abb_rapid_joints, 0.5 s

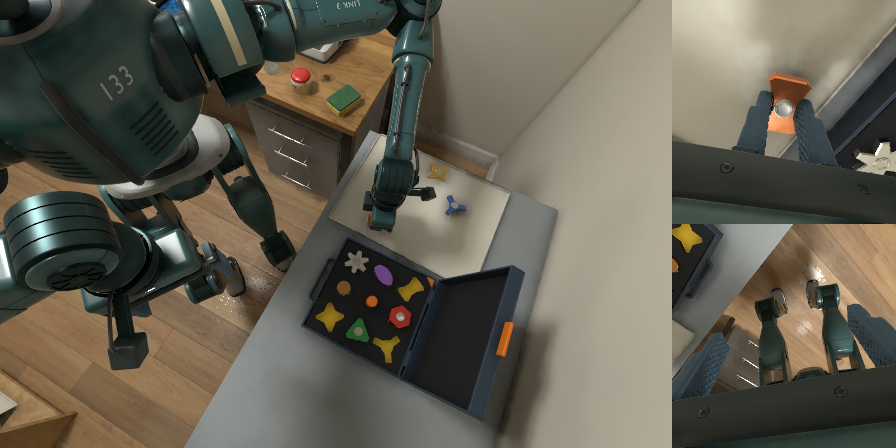R joints 101 14 -80 105 -76 99 -87, 352 9 293, 0 0 -100, 0 -100 0, 110. L joints 69 86 -98 120 74 -66 90, 319 387 37, 0 0 -100, 79 -61 0, 24. Torso joints 412. Base. Camera 517 155 731, -32 18 -93, 47 88 1
T_ROB_R: MoveAbsJ [100.7,14.3,-79.8,105.5,-76.4,99.3,-86.8], vmax, fine, tool0;
T_ROB_R: g_MoveTo 110.0;
T_ROB_L: MoveAbsJ [69.5,85.9,-97.6,119.6,73.8,-66.5,89.5], vmax, fine, tool0;
T_ROB_L: g_MoveTo 23.9;
Set_torso [412.0];
Set_base [0.0,0.0,0.0];

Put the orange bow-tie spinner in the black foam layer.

T_ROB_R: MoveAbsJ [100.8,14.4,-79.8,105.5,-76.3,99.4,-86.8], vmax, fine, tool0;
T_ROB_L: MoveAbsJ [79.8,78.6,-96.6,112.0,81.6,-75.4,104.9], vmax, fine, tool0;
T_ROB_L: g_MoveTo 0.0;
